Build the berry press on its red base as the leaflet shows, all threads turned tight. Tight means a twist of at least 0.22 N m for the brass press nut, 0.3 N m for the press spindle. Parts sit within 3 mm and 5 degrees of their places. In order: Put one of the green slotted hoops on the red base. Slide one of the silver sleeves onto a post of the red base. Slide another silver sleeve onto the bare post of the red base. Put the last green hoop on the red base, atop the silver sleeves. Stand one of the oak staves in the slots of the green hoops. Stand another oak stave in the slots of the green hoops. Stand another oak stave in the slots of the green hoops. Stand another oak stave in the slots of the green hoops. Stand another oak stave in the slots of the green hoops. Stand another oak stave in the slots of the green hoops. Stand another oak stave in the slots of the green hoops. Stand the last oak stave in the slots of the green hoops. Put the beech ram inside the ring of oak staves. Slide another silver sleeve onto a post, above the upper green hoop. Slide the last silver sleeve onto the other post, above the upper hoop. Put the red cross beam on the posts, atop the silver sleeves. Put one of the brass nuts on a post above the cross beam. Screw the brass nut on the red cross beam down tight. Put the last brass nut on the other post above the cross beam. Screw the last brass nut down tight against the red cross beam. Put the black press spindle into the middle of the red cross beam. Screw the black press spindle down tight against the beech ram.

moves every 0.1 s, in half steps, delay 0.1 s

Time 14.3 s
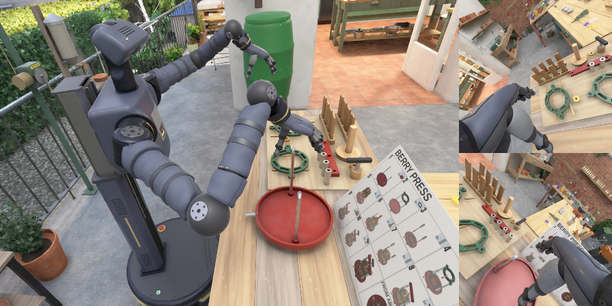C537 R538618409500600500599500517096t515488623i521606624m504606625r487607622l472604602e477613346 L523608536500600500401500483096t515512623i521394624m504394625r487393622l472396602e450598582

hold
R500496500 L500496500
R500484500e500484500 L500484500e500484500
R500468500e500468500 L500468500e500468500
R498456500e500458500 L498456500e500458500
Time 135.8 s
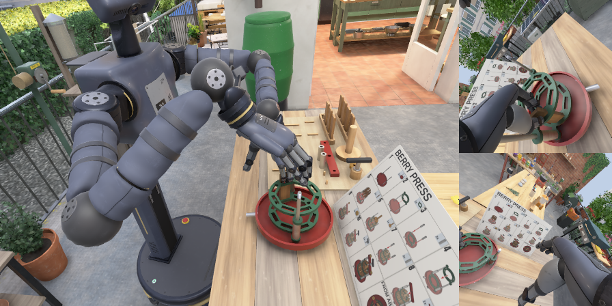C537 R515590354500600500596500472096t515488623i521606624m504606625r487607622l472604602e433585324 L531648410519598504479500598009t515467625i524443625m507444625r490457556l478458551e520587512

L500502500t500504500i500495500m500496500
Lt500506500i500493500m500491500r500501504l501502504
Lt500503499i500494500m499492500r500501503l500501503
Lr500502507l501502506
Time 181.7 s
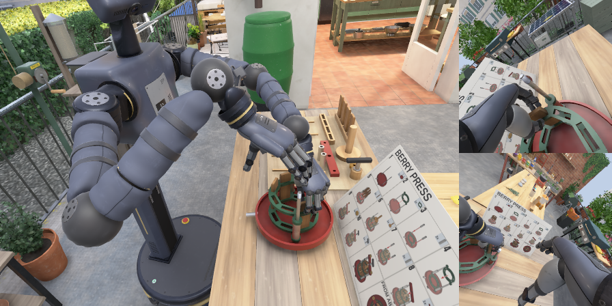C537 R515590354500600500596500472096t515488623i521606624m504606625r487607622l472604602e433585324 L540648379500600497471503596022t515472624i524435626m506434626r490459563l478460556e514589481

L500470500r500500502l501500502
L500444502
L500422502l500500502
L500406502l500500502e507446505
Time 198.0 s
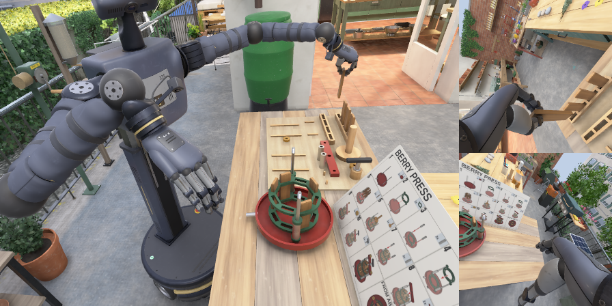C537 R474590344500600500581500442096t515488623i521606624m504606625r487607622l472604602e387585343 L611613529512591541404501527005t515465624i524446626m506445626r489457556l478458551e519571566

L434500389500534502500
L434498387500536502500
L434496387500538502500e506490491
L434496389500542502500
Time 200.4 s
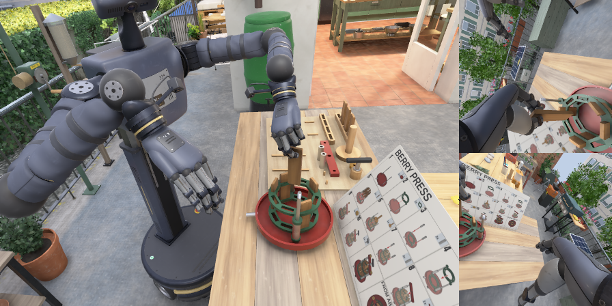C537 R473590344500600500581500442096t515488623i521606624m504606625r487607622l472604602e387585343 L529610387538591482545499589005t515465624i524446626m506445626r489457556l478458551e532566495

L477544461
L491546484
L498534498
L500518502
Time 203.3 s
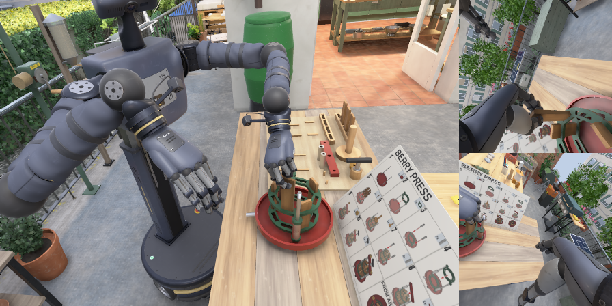C537 R474590344500600500581500442096t515488623i521606624m504606625r487607622l472604602e387585343 L526627381536591478545504589005t515465624i524446626m506445626r489457556l478458551e531576491

L500556500
L500552500
L500536500
L500522502
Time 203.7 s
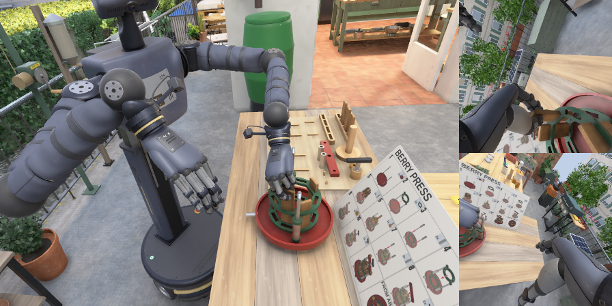C537 R474590344500600500581500442096t515488623i521606624m504606625r487607622l472604602e387585343 L526639381536591478545504589005t515465624i524446626m506445626r489457556l478458551e531582490

L498512502
L498510500
L500510500
L502512500
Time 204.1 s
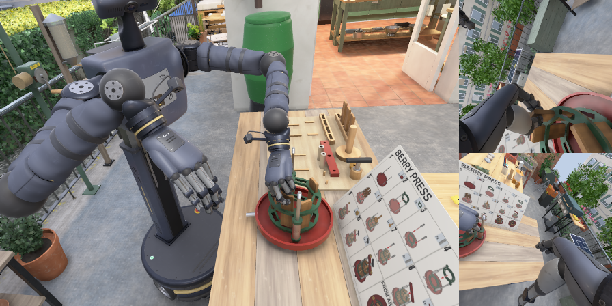C537 R474590344500600500581500442096t515488623i521606624m504606625r487607622l472604602e387585343 L526642381536591478545504589005t515465624i524446626m506445626r489457556l478458551e531584490

L502514500
L500514500
hold
L500504502
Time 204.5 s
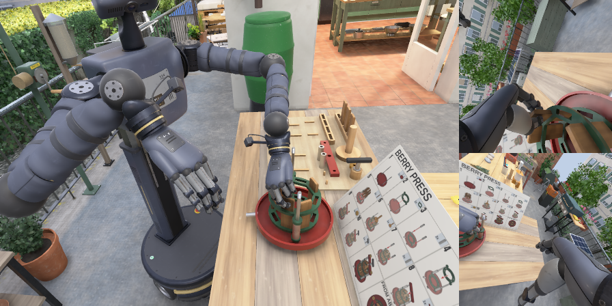C537 R474590344500600500581500442096t515488623i521606624m504606625r487607622l472604602e387585343 L526645381536591478545504589005t515465624i524446626m506445626r489457556l478458551e530585490

hold
hold
L500498500
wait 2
L498504500
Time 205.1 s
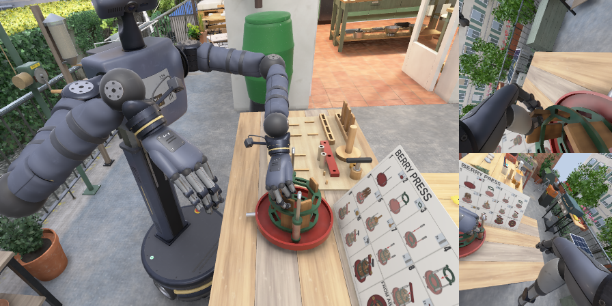C537 R474590344500600500581500442096t515488623i521606624m504606625r487607622l472604602e387585343 L526645381536591478545504589005t515465624i524446626m506445626r489457556l478458551e530585490

L498510500
L500514500
L500512500t502487496i498507497m499506497
L500506500t501496499i499502499m500502499
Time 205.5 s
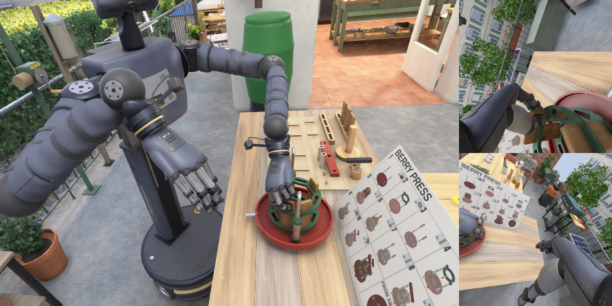C537 R474590344500600500581500442096t515488623i521606624m504606625r487607622l472604602e387585343 L526648381536591478545504589005t515465624i524446626m506445626r489457556l478458551e530587489

Lt500501500i500499500m500499500
Lt500502500i500498500m500498500
Lt500503500i500497500m500497500
Lt500504500i500496500m500496500
Lt500507500i500490500m500492500r500502504l501502502
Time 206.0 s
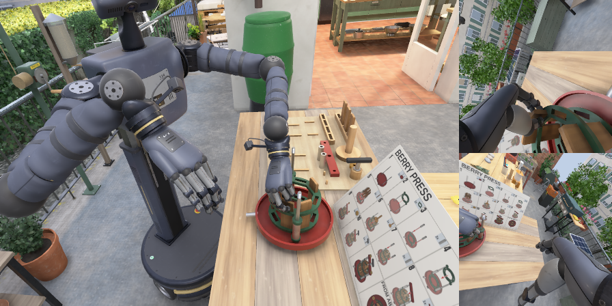C537 R474590344500600500581500442096t515488623i521606624m504606625r487607622l472604602e387585343 L526648381536591478545504589011t514468624i524443626m506442626r489457556l478458551e530587489

Lt500504500i500492500l501502505
Lt501501500r500502507l500501504
Lr500500504l500501503
L500498500r500500502l500500502
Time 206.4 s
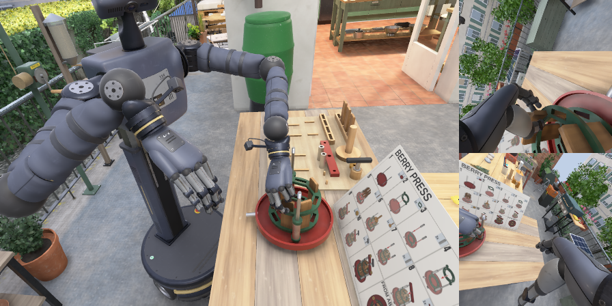C537 R474590344500600500581500442096t515488623i521606624m504606625r487607622l472604602e387585343 L526648381536591478545504589023t515472624i524434626m506435626r490459561l478460555e530587489

L500486500r500500502
L500468500r500500502l501500502
L502438502e507460507
L506416509r500500502l501500502
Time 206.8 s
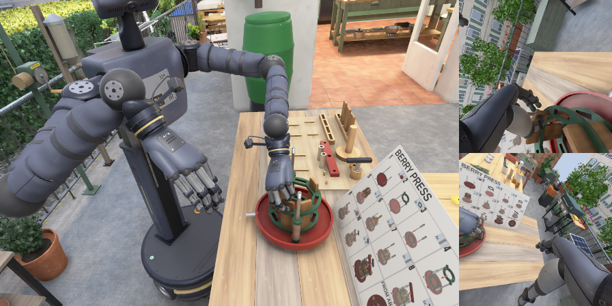C537 R474590344500600500581500442096t515488623i521606624m504606625r487607622l472604602e387585343 L526643381536591478545504589022t515472624i524434626m506434626r490459564l478461557e531583490

L525418537500492502500
L548438570499482504500t500501500m500499500
L565466594499474506500r500501501l500500501
L571492605497470507500e514492605
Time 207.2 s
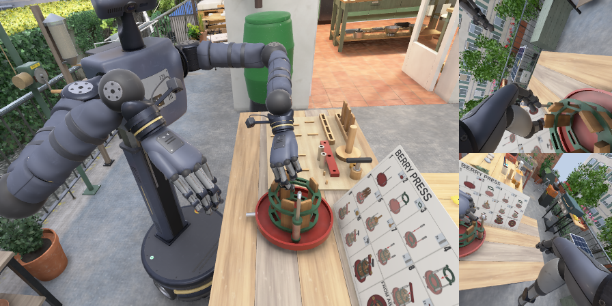C537 R473590344500600500581500442096t515488623i521606624m504606625r487607622l472604602e387585343 L533627391536591480537505593023t515472624i524434626m506434626r490459565l479461559e535576504

L573502608496464509500e508496607
L573504606496460511500e499502602
L573506606496456511500e493504598
L573506606496454511500
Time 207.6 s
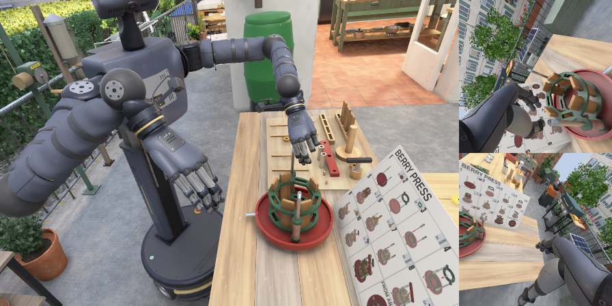C537 R474590344500600500581500442096t515488623i521606624m504606625r487607622l472604602e387585343 L549628415534593487509511599024t515473625i524434626m506433626r490460566l478461560e535576527

L573508606496452511500
L573508606496452511500
L572510603496450511500
L570510601496450511500
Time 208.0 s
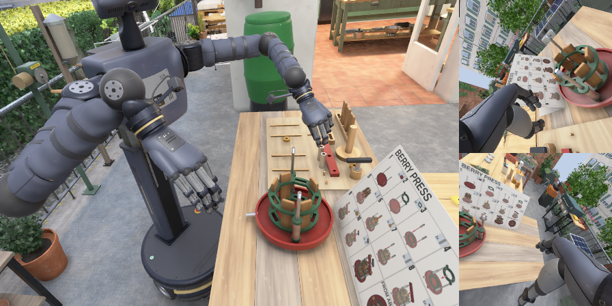C537 R474590344500600500581500442096t515488623i521606624m504606625r487607622l472604602e387585343 L565630438529596495473514595024t515473625i524434626m506433626r490460566l478461560e531578544

L570512599496450511500e480498551
L570512599496450511500e479496547
L572512601495450513500e480500541
L572514603495450513500e481498537
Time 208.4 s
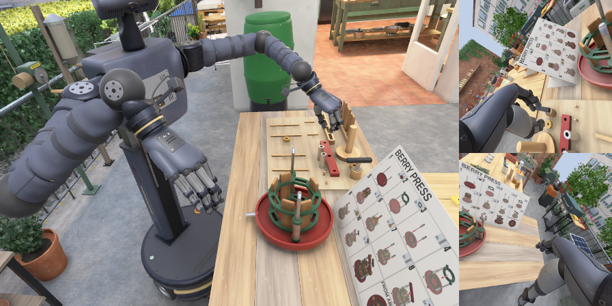C537 R474590344500600500581500442096t515488623i521606624m504606625r487607622l472604602e387584343 L580632460521598500438513578024t515473625i524434626m506433626r490460566l478461560e526578555

L573514606496452511500
L575512606496452511500
L575514606496454511500
L573514606496456509500
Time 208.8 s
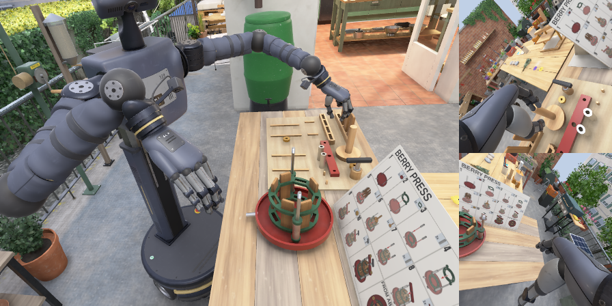C537 R474590344500600500581500442096t515488623i521606624m504606625r487607622l472604602e387585343 L596635483510599502414508550024t515473625i524434626m506433626r490460566l478461560e523579560

L573514608497458507500
L573514608497462507500e500498500
L568512601497468507500
L562510589497474506500
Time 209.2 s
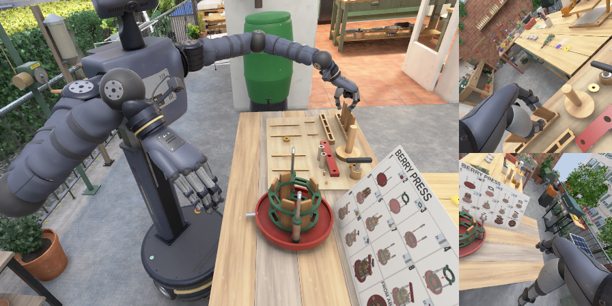C537 R474590344500600500581500442096t515488623i521606624m504606625r487607622l472604602e387585343 L612639507503600501402502522024t515473625i524434626m506433626r490460566l478461560e523579560

L551514571499482504500
L536518554500488502500
L521520528500494500500
L508520512
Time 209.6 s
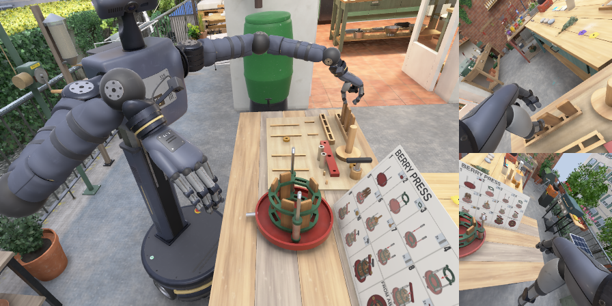C537 R474590344500600500581500442096t515488623i521606624m504606625r487607622l472604602e387585343 L621642521499600499400499509024t515473625i524434626m506433626r490460566l478461560e525581557

hold
L498502500
hold
hold
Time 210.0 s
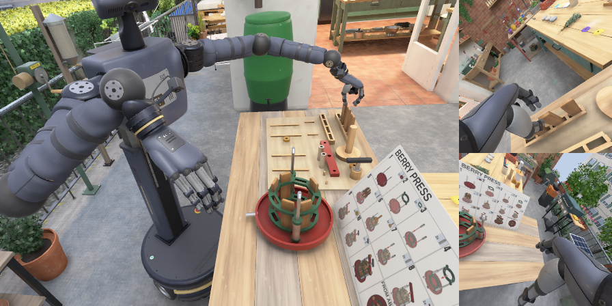C537 R474590344500600500581500442096t515488623i521606624m504606625r487607622l472604602e387585343 L622644521500600500400500509024t515473625i524434626m506433626r490460566l478461560e525582556

L500500500
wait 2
L500512500
L498524500
L498536500
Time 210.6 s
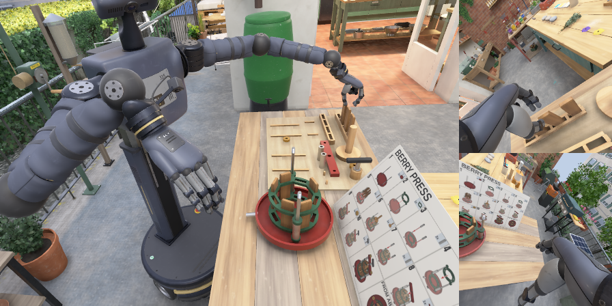C537 R474590344500600500581500442096t515488623i521606624m504606625r487607622l472604602e387585343 L622646521500600500400500509024t515473625i524434626m506433626r490460566l478461560e525582556

L500542500
L500536500
L500522500
L500510500
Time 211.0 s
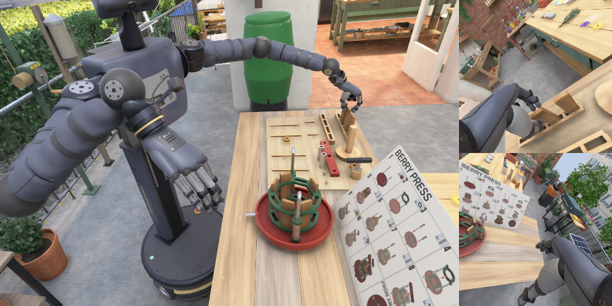C537 R474590344500600500581500442096t515488623i521606624m504606625r487607622l472604602e387585343 L622654521500600500400500509024t515473625i524434626m506433626r490460566l478461560e526585554

hold
hold
Lt500495500i500506500m500505500
Lt500494500i500507500m500506500
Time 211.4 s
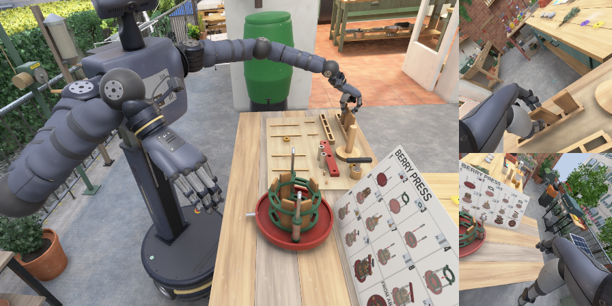C537 R474590344500600500581500442096t515488623i521606624m504606625r487607622l472604602e387585343 L622654521500600500400500509022t515472625i524435626m506434626r490460566l478461560e526585554

Li499507500m500506500
Lt500495500i499507499m500506499
Lt500495500i500507499m500506499
Lt500495500i500507500m500506500
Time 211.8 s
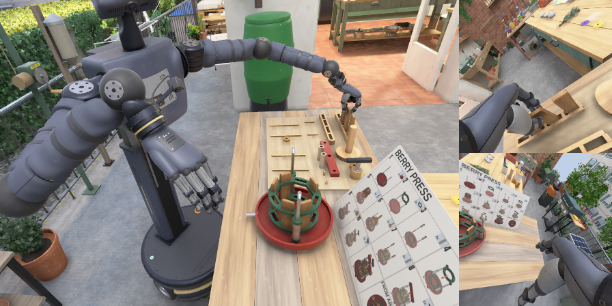C537 R474590344500600500581500442096t515488623i521606624m504606625r487607622l472604602e387585343 L622654521500600500400500509008t515466625i524444626m506442625r490460566l478461560e526585554

Lt500500499i500501500m500505500
Lt500493498i499503499m500502499r500500499
Lt501486495i498505497m500503497r500500497l501500497
Lt502480493i498507496m499504496
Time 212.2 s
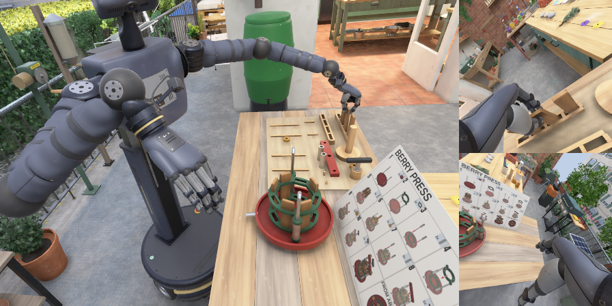C537 R474590344500600500581500442096t515488623i521606624m504606625r487607622l472604602e387585343 L622654521500600500400500509006t515466625i524445626m507444625r490460565l479461559e526585554

Lt502483494i498508496m499506496r500500497
Lt502484495i498509497m499508497r500500497l501500497
Li498510497
Lr500500497
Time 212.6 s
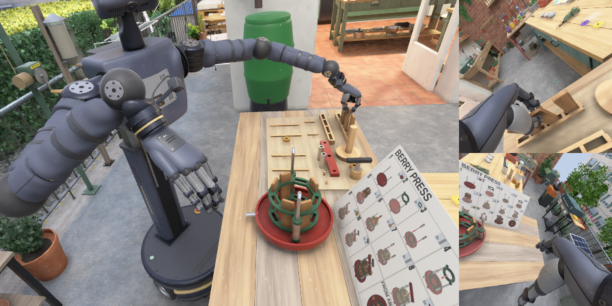C537 R474590344500600500581500442096t515488623i521606624m504606625r487607622l472604602e387585343 L622654521500600500400500509005t515464624i523445626m506444625r490460561l479461555e526585554

Lr500499497l500500498
L500498500
L500486500r500499497l500500498
L500468500
L500442500e496472511
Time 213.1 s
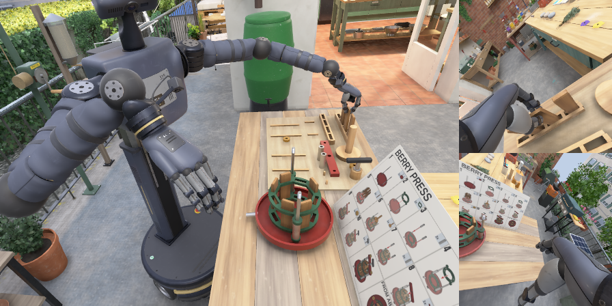C537 R474590344500600500581500442096t515488623i521606624m504606625r487607622l472604602e387585343 L622652521500600500400500509005t515465624i523445626m506444625r490459558l479461553e526584555

L498416502r500499499l500499499
L498392500
L496380497
L491380484r499499499l500499499
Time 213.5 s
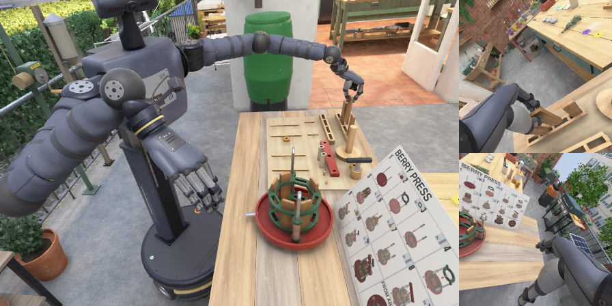C537 R474590344500600500581500442096t515488623i521606624m504606625r487607622l472604602e387585343 L622633521500600500400500509005t515464624i523445626m506444625r490458557l478460552e525577558

L481392462
L465428430500504500500
L450466403500506500500e503486493
L442488389502508500500e509488483
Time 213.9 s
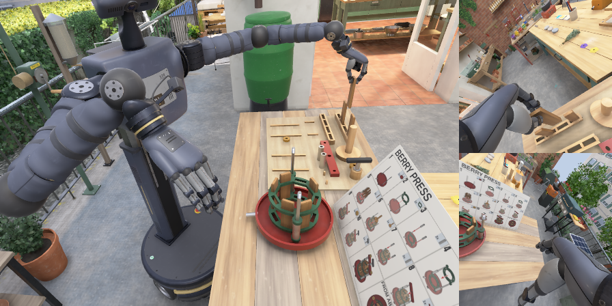C537 R474590344500600500581500442096t515488623i521606624m504606625r487607622l472604602e387585343 L616614510500600500401500511005t515464624i523445626m506444625r490458556l478459551e525573558

L440492387500510502500e510490480
L440492389500510502500
L440490389500510500500
L440492389500510500500
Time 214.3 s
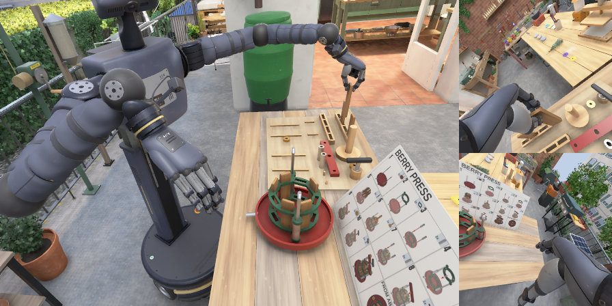C537 R474590344500600500581500442096t515488623i521606624m504606625r487607622l472604602e387585343 L603612486500600500402500518005t515464624i523445626m506444625r490458556l478459551e528571552

L440492389500512502500
L442492387500512502500e522486441
L442492387500512500500
L440492389500512500500
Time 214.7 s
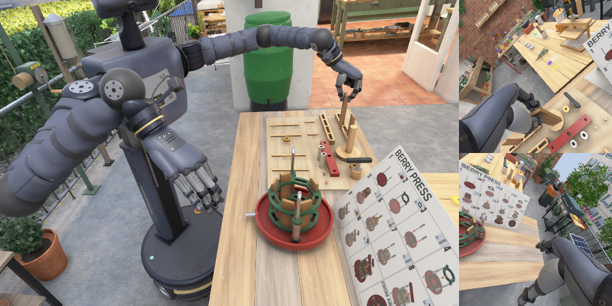C537 R474590344500600500581500442096t515488623i521606624m504606625r487607622l472604602e387585343 L590610462500600500403500526005t515464624i523445626m506444625r490458556l478459551e532569540

L440492389500514502500
L442492389500512500500e513490421
L442492389498512500500e510488418
L440490389498512500500e504488415
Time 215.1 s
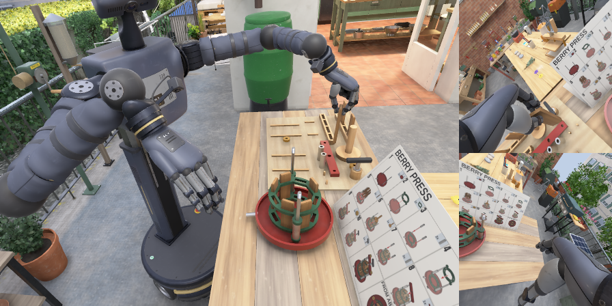C537 R474590344500600500581500442096t515488623i521606624m504606625r487607622l472604602e386584343 L577609438500600500406500535005t515464624i523445626m506444625r490458556l478459551e535567523

L440490391500512500500e499492408
L440492391500510500500e493492407
L442490389498510500500e487488400
L442492389500508500500e479490398
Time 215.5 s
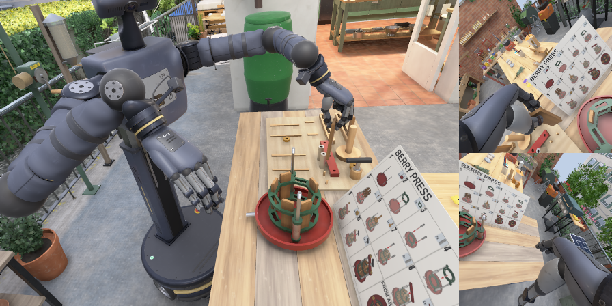C537 R474590344500600500581500442096t515488623i521606624m504606625r487607622l472604602e387585343 L564607413500600500409500542005t515464624i523445626m506444625r490458556l478459551e534565502

L442494391500508500500e473494399
L447512404498506500500
L458534425498504500500
L476550457
